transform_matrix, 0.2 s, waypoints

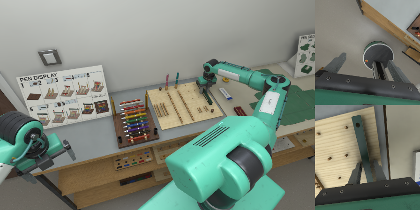R 542 -641 25, 0 0 -100, -39 -92 0, 32. L 426 281 331, 0 0 -100, 0 -100 0, 110. Camera 45 201 915, 50 -44 -75, -63 -78 4
right matrix: 0.920 -0.392 0.000 0.542 -0.392 -0.920 0.003 -0.641 -0.001 -0.003 -1.000 0.025; gripper: 0.032
left matrix: 1.000 0.001 -0.002 0.426 0.001 -1.000 0.002 0.281 -0.002 -0.002 -1.000 0.331; gripper: 0.110

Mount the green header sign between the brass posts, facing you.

right matrix: 0.923 -0.384 0.000 0.542 -0.384 -0.923 -0.003 -0.641 0.001 0.003 -1.000 0.025; gripper: 0.000
left matrix: 1.000 -0.001 -0.002 0.426 -0.001 -1.000 0.001 0.281 -0.002 -0.001 -1.000 0.331
